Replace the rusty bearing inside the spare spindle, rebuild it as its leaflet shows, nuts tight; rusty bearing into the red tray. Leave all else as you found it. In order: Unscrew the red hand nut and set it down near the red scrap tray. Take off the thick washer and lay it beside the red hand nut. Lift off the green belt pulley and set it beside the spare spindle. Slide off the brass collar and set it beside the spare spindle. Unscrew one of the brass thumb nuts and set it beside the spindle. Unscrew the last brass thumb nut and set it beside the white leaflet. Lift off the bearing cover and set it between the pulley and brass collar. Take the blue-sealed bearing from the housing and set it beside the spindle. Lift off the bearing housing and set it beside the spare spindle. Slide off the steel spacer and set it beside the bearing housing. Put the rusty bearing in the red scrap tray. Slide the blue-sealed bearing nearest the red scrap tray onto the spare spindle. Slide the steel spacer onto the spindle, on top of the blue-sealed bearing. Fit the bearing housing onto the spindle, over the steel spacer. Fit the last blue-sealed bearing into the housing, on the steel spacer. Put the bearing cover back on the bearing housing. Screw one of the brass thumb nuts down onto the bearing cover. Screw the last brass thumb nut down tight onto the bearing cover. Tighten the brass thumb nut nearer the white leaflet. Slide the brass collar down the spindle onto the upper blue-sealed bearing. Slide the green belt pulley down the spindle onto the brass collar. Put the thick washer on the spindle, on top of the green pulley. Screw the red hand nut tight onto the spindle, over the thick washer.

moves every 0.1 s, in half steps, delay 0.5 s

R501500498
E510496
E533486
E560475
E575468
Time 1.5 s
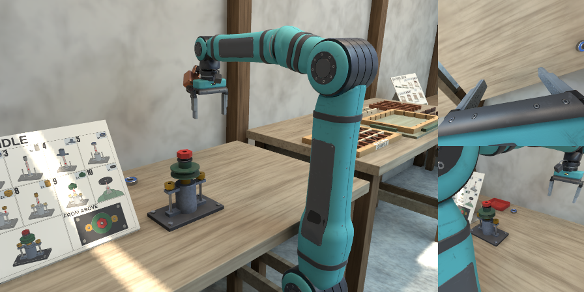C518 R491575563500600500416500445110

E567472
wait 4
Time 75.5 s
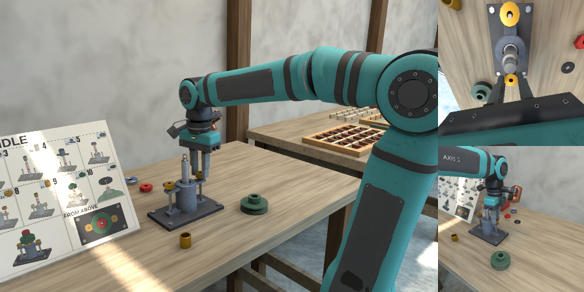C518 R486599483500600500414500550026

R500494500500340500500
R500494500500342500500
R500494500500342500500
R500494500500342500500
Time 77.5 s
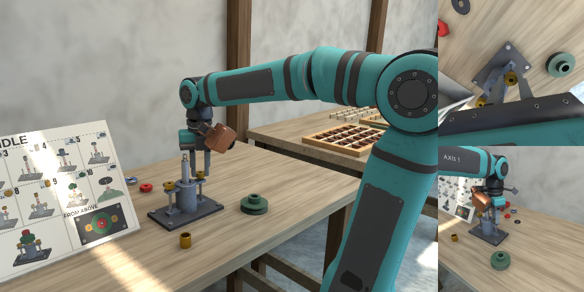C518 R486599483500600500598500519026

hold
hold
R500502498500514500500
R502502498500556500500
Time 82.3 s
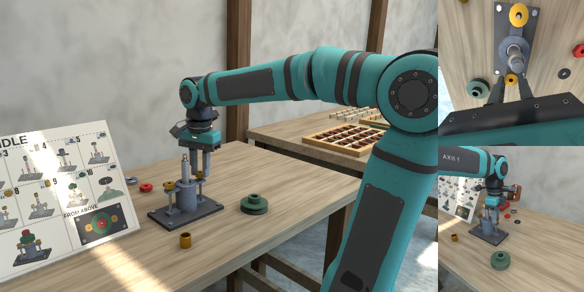C518 R486599483500600500408500540026

R500494500500340500500
R500494500501342501500
R500494500501342502500
R500494500501342502500
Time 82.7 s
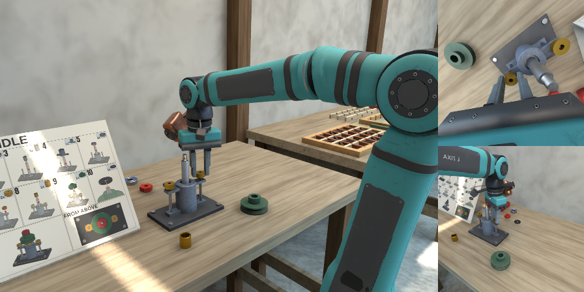C518 R486599483500600500409500459026

R500494498500340500500
R500494498500340500500
R500494498500340500500
R499494497500340500500
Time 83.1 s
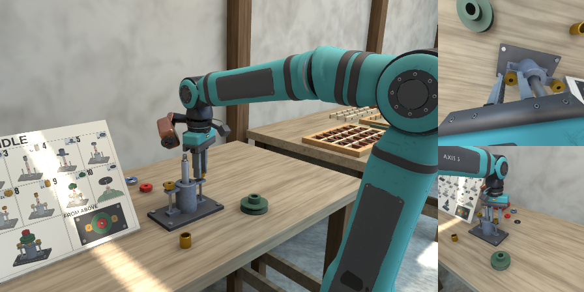C518 R486599483500600500469500405026

R500494497500342500500
R500494497500342500500
R499494498500344500500
R499494498500378500500
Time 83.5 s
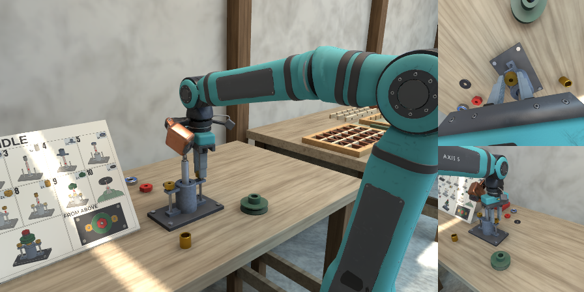C518 R486599483500600500550500413026

R500494498500422500500
hold
hold
hold
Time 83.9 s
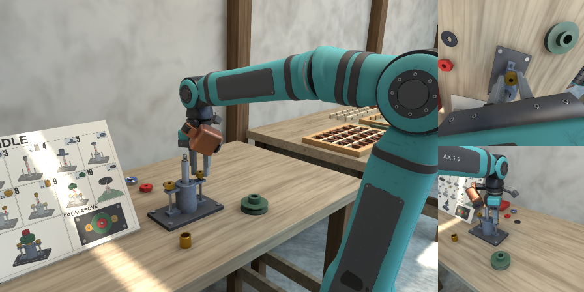C518 R486599483500600500597500478026

hold
R500494498500500500511
hold
hold
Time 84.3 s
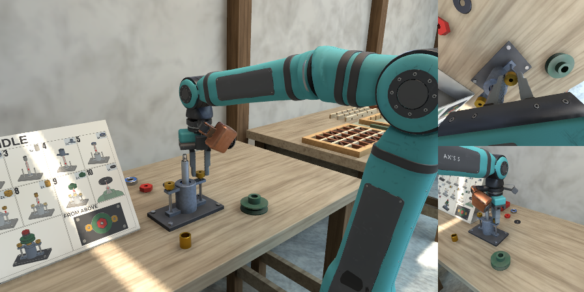C518 R486599483500600500598500521026

hold
R500502498500504500500
R500502498500538500500
R500502498500584500500
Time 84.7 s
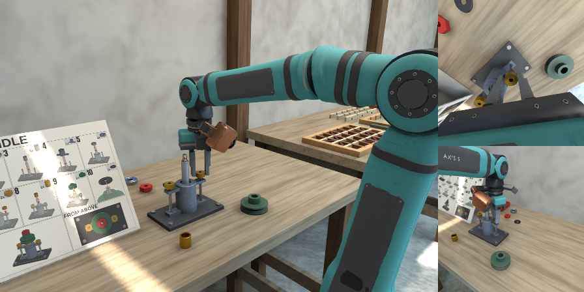C518 R486598483500600500598500522037

R502502498500624500500
R502502500500646500500
R502502500500654500500
R502500499500658500500
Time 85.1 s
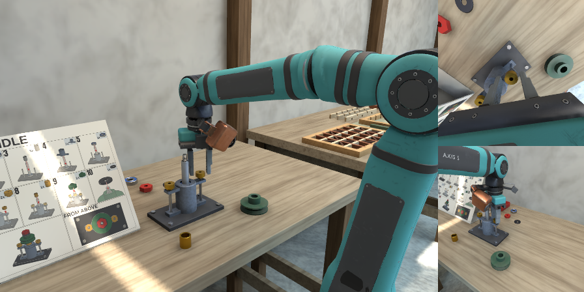C518 R486598483500600500598500521037

R501500497501660502500
R502500499501660502500
R501500498502660501500
R501502498500658500500
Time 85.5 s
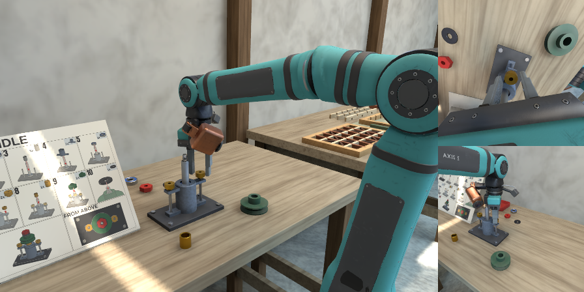C518 R486598483500600500593500462037

R500502498500658502500
R500502498500658502500
R500500500500660502500
R500500500500660500500
